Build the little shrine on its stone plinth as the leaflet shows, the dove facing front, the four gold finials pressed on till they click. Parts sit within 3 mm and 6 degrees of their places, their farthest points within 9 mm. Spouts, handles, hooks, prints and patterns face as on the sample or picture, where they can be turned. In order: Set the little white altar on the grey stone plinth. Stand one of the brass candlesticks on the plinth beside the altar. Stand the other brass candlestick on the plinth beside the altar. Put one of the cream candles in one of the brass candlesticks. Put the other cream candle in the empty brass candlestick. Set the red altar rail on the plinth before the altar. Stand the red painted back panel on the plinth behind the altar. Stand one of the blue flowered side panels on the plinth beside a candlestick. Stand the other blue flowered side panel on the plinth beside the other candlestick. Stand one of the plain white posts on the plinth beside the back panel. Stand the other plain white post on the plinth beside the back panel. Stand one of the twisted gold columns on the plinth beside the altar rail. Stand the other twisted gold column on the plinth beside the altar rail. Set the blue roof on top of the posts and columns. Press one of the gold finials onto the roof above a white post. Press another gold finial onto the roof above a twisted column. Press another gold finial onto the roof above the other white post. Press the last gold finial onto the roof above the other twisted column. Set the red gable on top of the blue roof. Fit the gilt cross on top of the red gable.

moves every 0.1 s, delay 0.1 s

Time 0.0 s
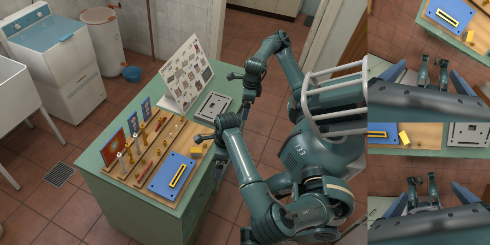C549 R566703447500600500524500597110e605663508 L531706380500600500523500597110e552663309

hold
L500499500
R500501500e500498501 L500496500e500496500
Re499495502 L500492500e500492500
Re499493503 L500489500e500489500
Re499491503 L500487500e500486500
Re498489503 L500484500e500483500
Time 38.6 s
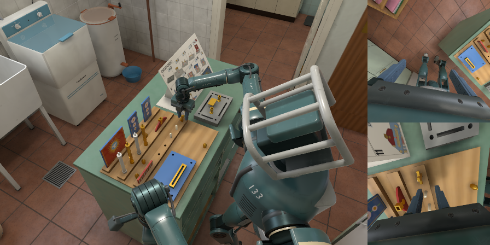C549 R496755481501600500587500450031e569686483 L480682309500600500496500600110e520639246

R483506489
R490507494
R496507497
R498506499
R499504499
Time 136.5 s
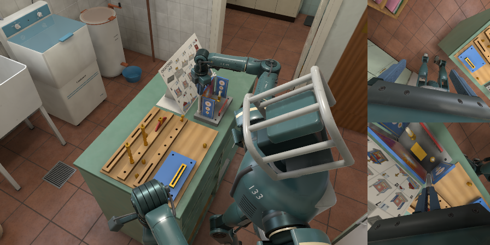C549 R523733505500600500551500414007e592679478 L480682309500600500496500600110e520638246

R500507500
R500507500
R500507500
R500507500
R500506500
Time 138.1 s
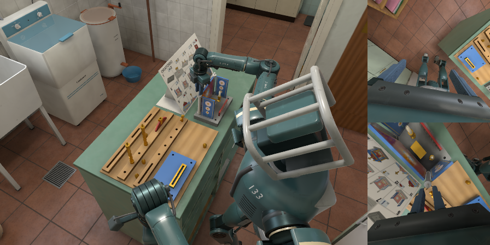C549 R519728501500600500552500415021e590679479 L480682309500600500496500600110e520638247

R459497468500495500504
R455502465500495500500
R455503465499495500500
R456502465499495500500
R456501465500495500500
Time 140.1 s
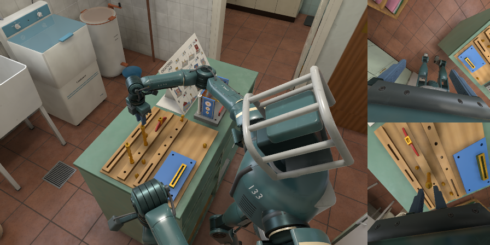C549 R452728453501600499571499430025e523682473 L480682309500600500496500600110e520638247

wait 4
R500504500500499501500
R500508500
R501512500
R501514500
R500513500
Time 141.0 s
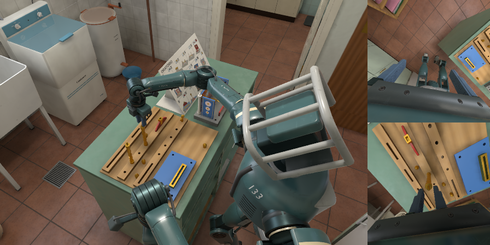C549 R452733453500600499572500430025e524683473 L480682309500600500496500600110e520638246

R500509500
R500505500
hold
hold
R500500500500500500476
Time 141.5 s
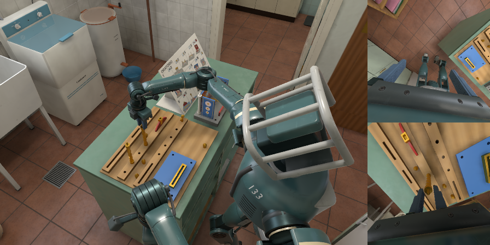C549 R452735453500600499572500430025e524684473 L480682309500600500496500600110e520638246

hold
hold
hold
hold
hold
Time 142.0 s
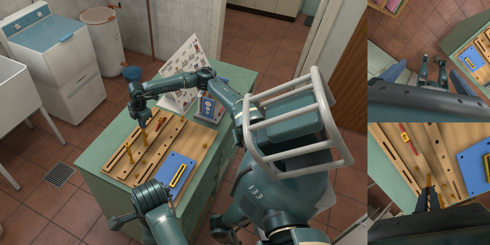C549 R452735453500600499572500430007e524684473 L480682309500600500496500600110e520638247

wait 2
R500499500
R500494500
R500489500
R500486500
R503484502
R514484506
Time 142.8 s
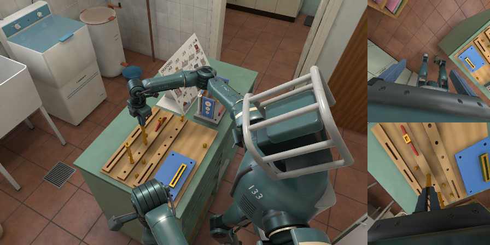C549 R453730453500600499572500430007e525682474 L480682309500600500496500600110e520638246

R529485511
R542489515
R550491518
R553494519
R553495519
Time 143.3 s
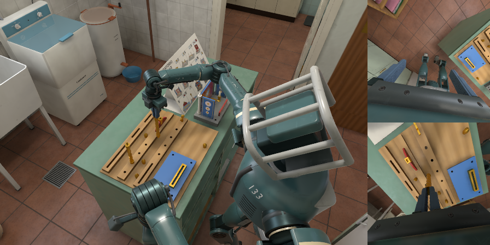C549 R475724461499600500572501430007e546681482 L480682309500600500496500600110e520638247

R553496519
R554496519
R553496519e556500500 Le500500500
R553495520e556503496
R553496520e556503491
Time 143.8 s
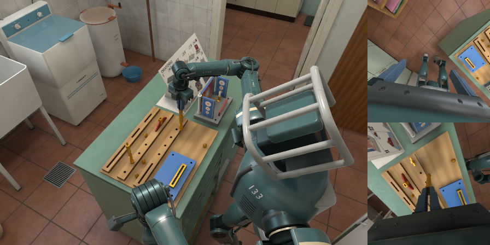C549 R503722470499600500572501430007e576680483 L480682309500600500496500600110e520638246

R553496520e555502487
R552496519e554497481
R552495519e554493477
R552495522e548496475
R550496525
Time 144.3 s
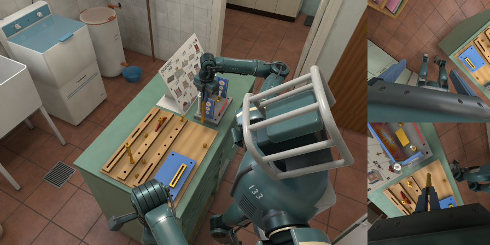C549 R532719480499600500572500430007e605679472 L480682309500600500496500600110e520638246

R546498531
R543499536
R538500542e515502487
R532501547e507503494
R526502550e499500501
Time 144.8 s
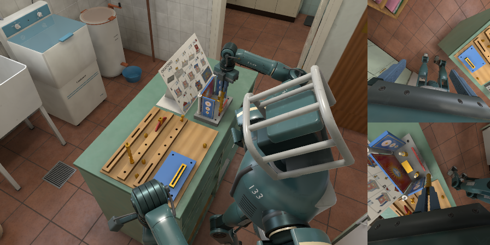C549 R554719499499600499572500430007e617680462 L480682309500600500496500600110e520638246

R521503553e492498507
R518504553501500499500e487497511
R516506552e483499514
R514509546
R511512537
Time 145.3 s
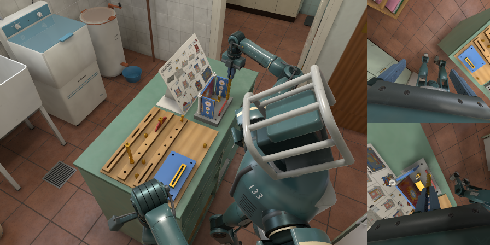C549 R565723527499600499572500430007e610679468 L480682309500600500496500600110e520638246

R507513526
R504512517
R501511510
R501509505
R500506502
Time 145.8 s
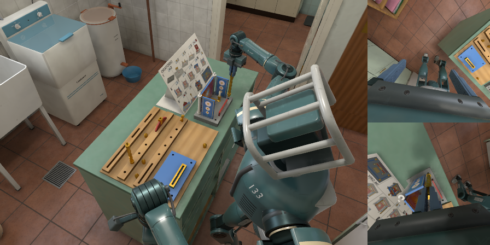C549 R568728534499600499572500430007e606680470 L480682309500600500496500600110e520638246

R500505501
hold
R499502500
hold
hold
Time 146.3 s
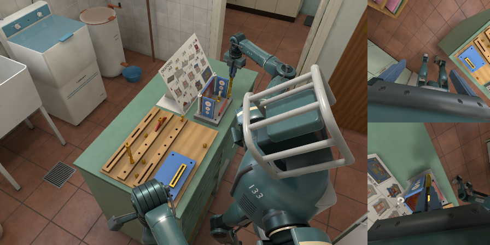C549 R567730534499600499572500430007e606680470 L480682309500600500496500600110e520638246

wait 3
R500501500
R500503500
R500504500
R500505500
R500505500
R500505500
